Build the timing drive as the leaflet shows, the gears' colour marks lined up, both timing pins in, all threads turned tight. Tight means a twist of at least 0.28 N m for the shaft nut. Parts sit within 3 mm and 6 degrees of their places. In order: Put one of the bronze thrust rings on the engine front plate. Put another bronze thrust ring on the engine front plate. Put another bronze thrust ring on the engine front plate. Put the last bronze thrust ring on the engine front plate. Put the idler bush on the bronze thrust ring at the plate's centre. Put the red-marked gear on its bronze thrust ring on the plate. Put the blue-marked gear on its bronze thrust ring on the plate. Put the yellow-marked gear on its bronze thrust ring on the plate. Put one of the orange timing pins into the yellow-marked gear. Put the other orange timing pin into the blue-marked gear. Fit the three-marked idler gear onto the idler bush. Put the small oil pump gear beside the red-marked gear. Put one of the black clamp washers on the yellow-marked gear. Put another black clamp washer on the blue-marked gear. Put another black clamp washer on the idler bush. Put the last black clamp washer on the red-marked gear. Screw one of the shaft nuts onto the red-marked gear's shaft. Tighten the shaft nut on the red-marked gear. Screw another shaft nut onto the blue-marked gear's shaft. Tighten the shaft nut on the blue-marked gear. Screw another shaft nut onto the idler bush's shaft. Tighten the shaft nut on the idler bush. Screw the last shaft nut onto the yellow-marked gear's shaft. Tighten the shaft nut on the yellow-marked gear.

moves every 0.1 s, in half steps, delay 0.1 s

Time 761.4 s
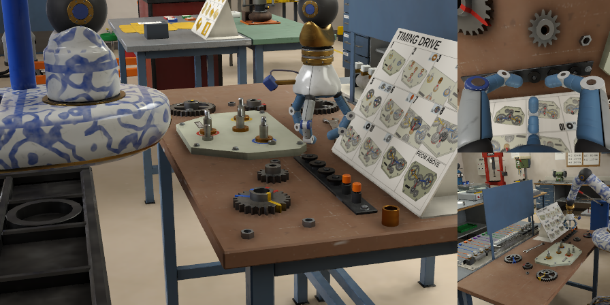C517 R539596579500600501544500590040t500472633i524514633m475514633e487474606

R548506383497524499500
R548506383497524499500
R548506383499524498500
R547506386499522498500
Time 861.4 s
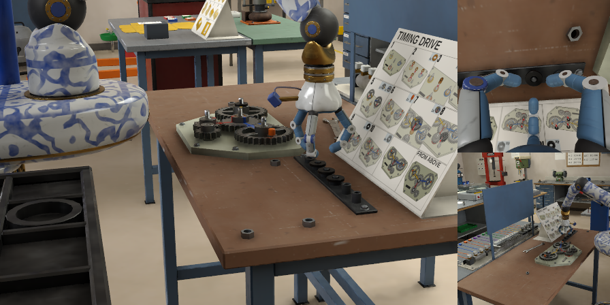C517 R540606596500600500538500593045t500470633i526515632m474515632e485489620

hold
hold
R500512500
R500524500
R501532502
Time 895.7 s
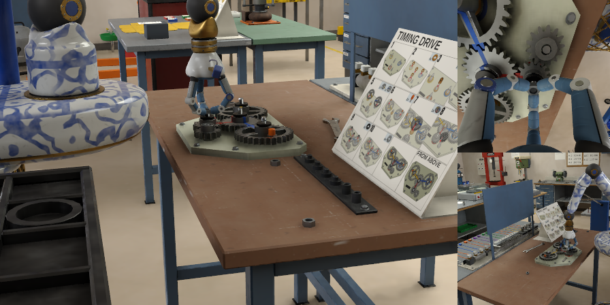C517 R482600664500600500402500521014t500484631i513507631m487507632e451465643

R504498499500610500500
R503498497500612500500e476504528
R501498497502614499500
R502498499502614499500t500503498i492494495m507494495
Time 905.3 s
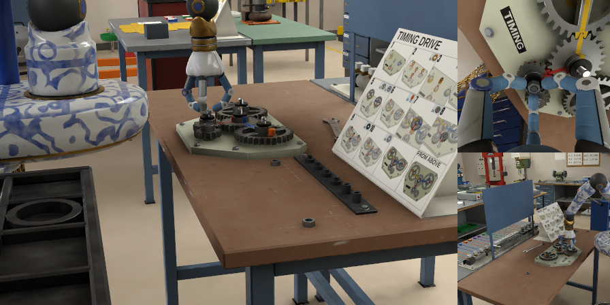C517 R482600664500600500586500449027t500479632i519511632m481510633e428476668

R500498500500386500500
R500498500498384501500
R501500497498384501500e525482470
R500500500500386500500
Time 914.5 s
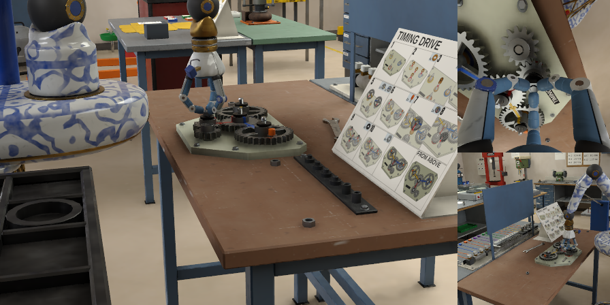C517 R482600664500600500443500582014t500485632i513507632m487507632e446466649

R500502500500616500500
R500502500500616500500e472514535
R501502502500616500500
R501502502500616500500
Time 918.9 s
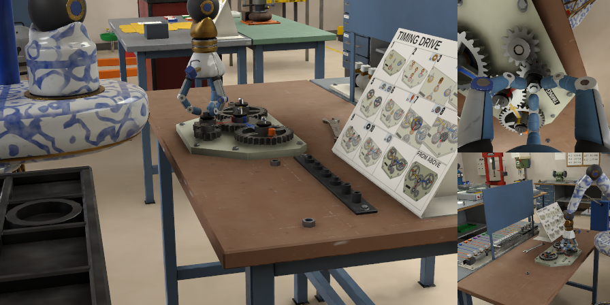C517 R483600664500600500427500569026t500479633i519510633m482510632e447466648

R500500500500392500500t500503500i497499500m502499500
R499500498500416500500t500505500i495498500m504498500e513498483
R500500500500444500500m504498500
R500500500500472500500t500504500i495497500m504498500
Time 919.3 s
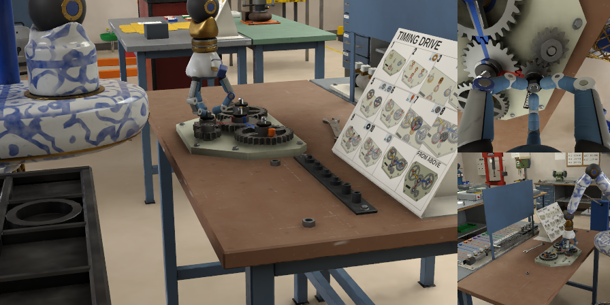C517 R483600664500600500400500500022t500482633i516509633m483510633e451465643

Rt500504500i495497500m504497500
Rt500499500i500500499m504497500
Rt500500499i497498497m502499498
R500500500500504500500t500504497i492495494m506497495
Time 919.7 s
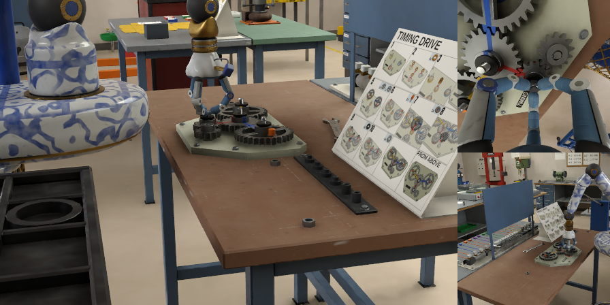C517 R482600664500600500401500487015t500484633i514508634m487507633e452465642

R500500500500522500500t500508494i488493491m511494491
R500500500500548500500t500508494i488493491
R500500500500578500500t500508495i488493492
R500500500500600500500i488493491m511494492
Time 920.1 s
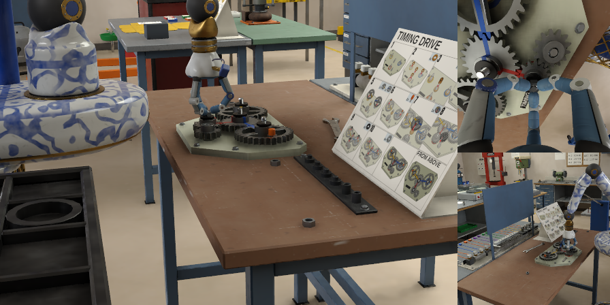C517 R482600664500600500400500504014t500485632i513507632m487507632e451465643

R500500500500612500500i487492491m512493491
R500500500500614500500t500509494i486492490
R500500500500614500500m513492490
R500500500500614500500t500510493i485491488m514492489e475510532
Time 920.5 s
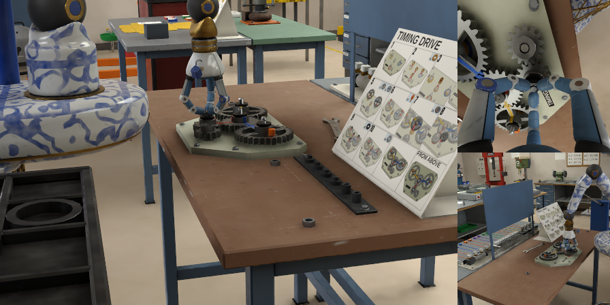C517 R482600664500600500432500573014t500485632i513507632m487507632e447466648

R500500500500616500500t500511493
R500500500500616500500i484491488m515491488
R500500500500614500500t500512492i483490487m516491487e473514531
R499500503500614500500
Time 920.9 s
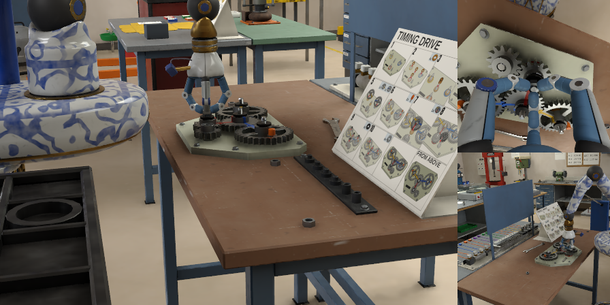C517 R482600664500600500509500600014t500485632i513507632m487507632e442468654

R499500503500614500500t500513491i482490485m517490486
R499500503500614500500e471516533
R499502503499614498500
R499502503499614498500e470520534
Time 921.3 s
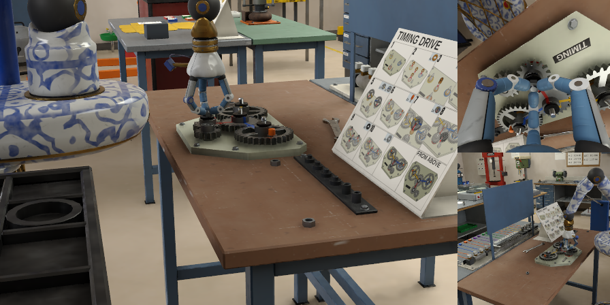C517 R483600663499600500580501560013t500485632i512507633m487507632e436471660

R499500503500614500500
R499500503500614500500e473524531
R499500503500614500500
R499502503500612500500i482489485m518490485e472526529
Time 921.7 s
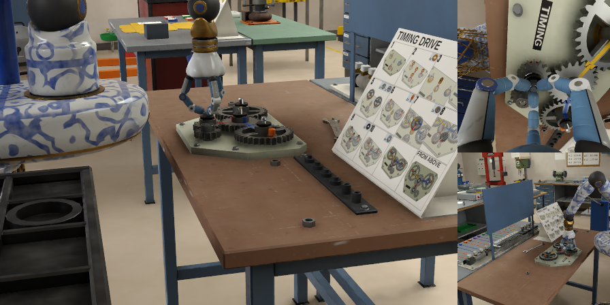C517 R482600663500600500598500480013t500485632i512507633m487507632e430475667

R501502502500610500500
R499502503500606500500
R499500503500588500500e479522520
R499500503500568500500
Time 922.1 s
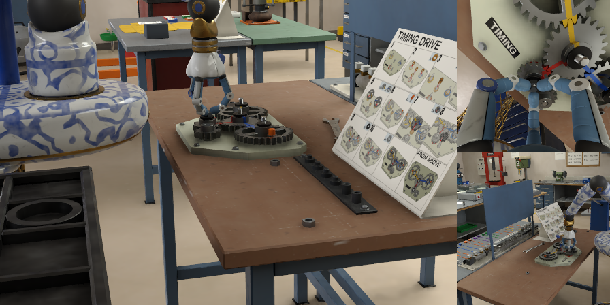C517 R482600663500600500554500416013t500486632i512508633m487508632e426480672

R499500503500548500500
R499500503500538500500
R499500503500530500500
R499500503500526500500
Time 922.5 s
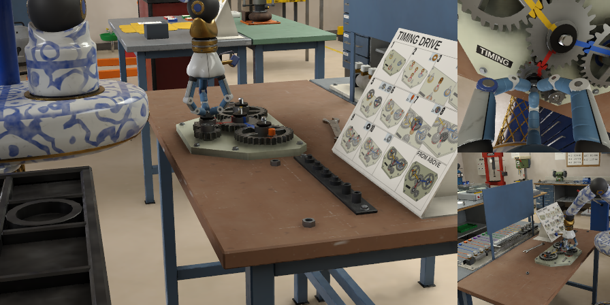C517 R482600663500600500516500401013t500486632i512508633m487508633e423483675

R499500503500524500500
R499500503498524501500
R499500503498524501500
R501502502500524500500e494510508
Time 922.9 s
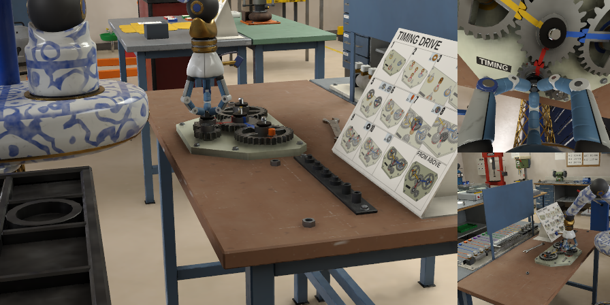C517 R482600663500600500498500400013t500486632i513508633m487508633e422484675

R501502502500524500500i482488484m518488484
R501502502500524500500
R501502502501518502500
R501502502501512502500
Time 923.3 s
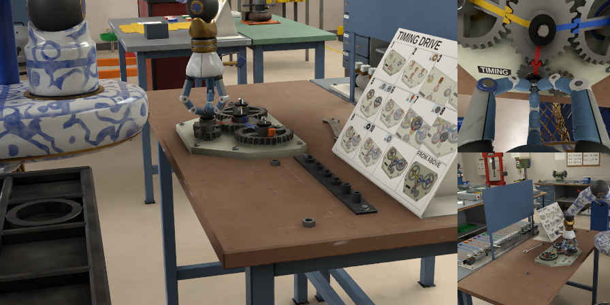C517 R482600663501600500481500402014t500486632i514508633m488509633e421486677

R501502502500510500500
R501502502500510500500
R501502502500508500500i480490483m516486483
R501502502500508500500
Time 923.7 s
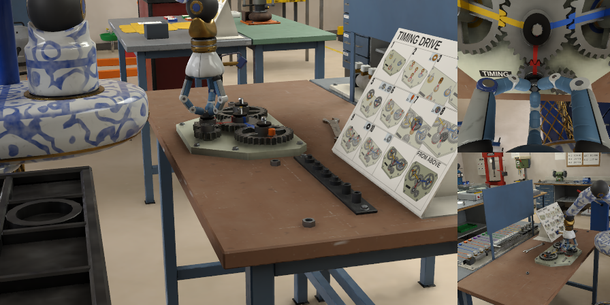C517 R482600663501600500473500404015t500486632i515507633m488509633e421486677

R501502502500510500500
R501502502501510502500
R501502502501508502500
R501502502501508502500
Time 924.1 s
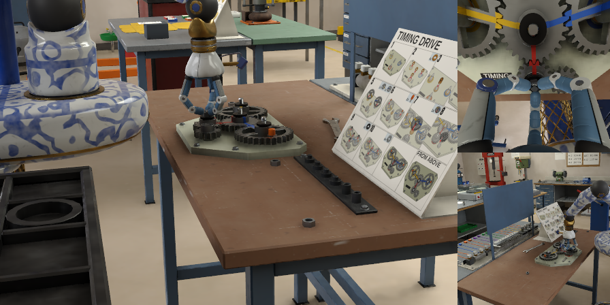C517 R482600664501600500467500406015t500486632i515507633m489510633e420486677

R503502501500510500500
R503502501500510500500i478491483m515484483
R503502501500508500500
R503502501500508500500
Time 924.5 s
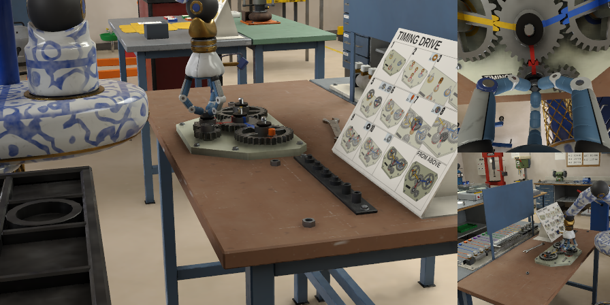C517 R482600664501600500462500408015t500486632i515507633m489510633e420486677

R503502501500510500500
R503502501501510502500
R500500500500496500500i477492483m514483483
hold
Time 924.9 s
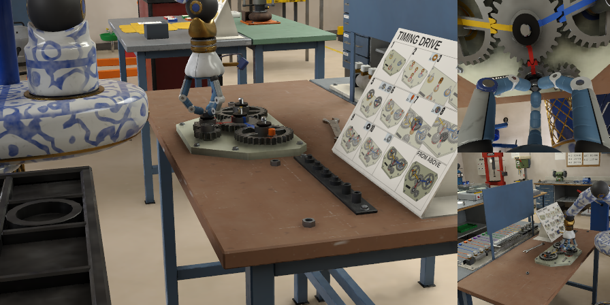C517 R482600664501600500457500410015t500486632i516507633m489511633e420487677

hold
hold
Ri477493483m514482483
R500500500500500500500
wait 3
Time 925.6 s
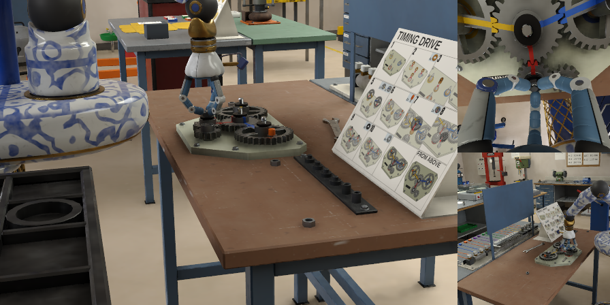C517 R482600663501600500460501408015t500485633i515507633m488510633e420486677

Rt500508495i486495491m511491491
R501500502499500503500t500501499i497499499m502498499
Rt500499500i501500500m499500500
R500496500i500500499m499500500
R500484500501496502500i501500500
R500472494501492502500t500498500i501501500m499501500
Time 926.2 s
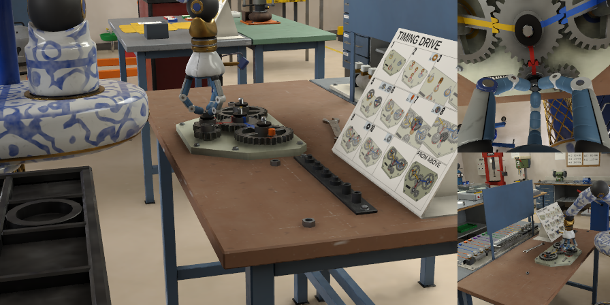C517 R482600664500600500460500408016t500485632i516507634m488511633e420486677

R508466469500482500500t500493500i505503500m494503500
R517470441500474500500t500492500i505504500m493502500
R529484409498468501500i504503499m494501500e555478474
R537500387498464501500i501502499e579486472
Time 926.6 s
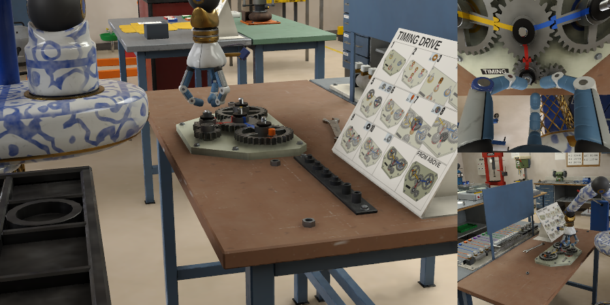C517 R484594658500600501471501404026t500479633i519509633m483512633e422480673

R540508378500458500500e595490462
R541510375500456500500e599492455
R540510373497454499500m499499500e598496446
R538510374497452499500e598500440
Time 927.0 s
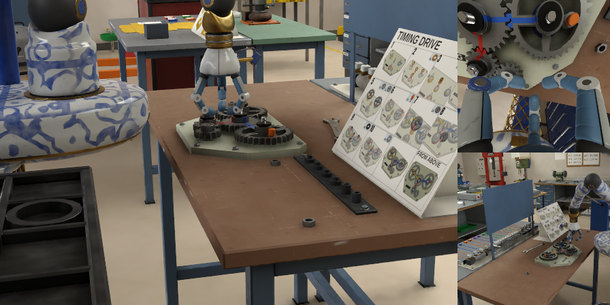C517 R492594633499600501500501400031t500476633i520511633m480512633e441478665

R538510374500448500500e595504433
R541510375500446500500e591508428
R541510377497446499500e583512422
R539510376497446499500e577514418
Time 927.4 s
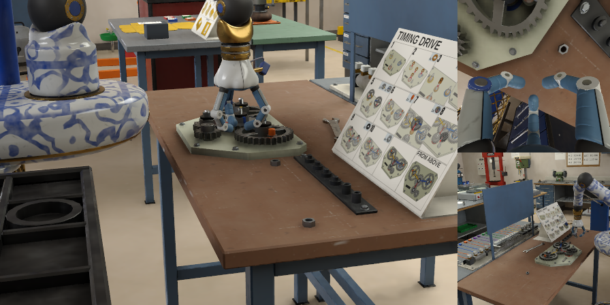C517 R501597607499600501536501407031t500476633i520511633m480511633e462478651

R539508376499446498500e569518414
R539508376499446498500e564522410
R539510376499444498500e556526406
R539510376499446498500e549530404
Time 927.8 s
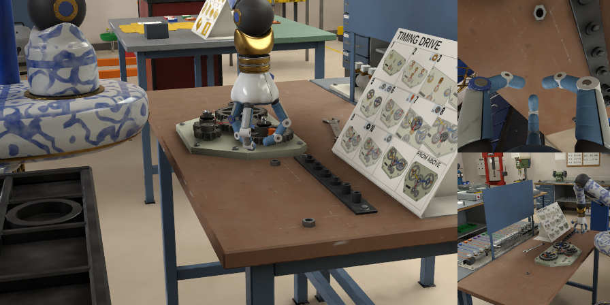C517 R509599581499600501569501428031t500476633i520511633m480511633e477482632

R541508375499446498500
R541508375497448499500
R538510379497450499500
R537510383499452498500e522544407
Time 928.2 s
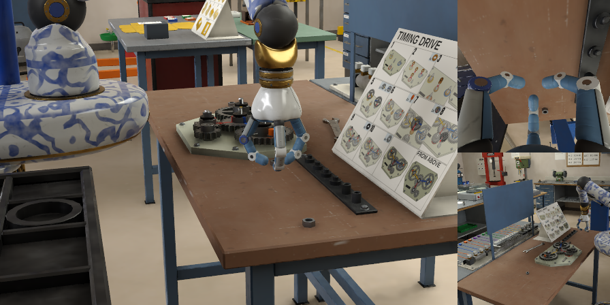C517 R518601555499600500591501459031t500476633i520511633m480511633e486489611

R535512394499454498500
R530518411499456498500
R523522433499462498500
R518524449499464498500
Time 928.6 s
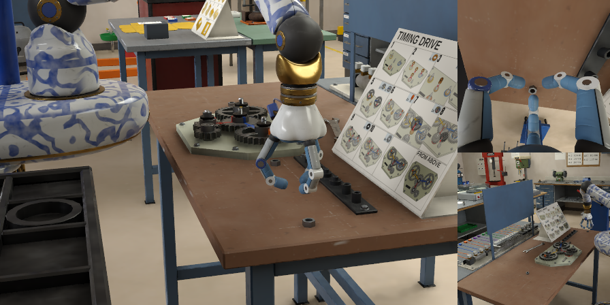C517 R525604532499600501600501492031t500476633i520511633m480511633e490499592

R513520466499468498500
R508514480499474498500
R504506492499484498500
hold
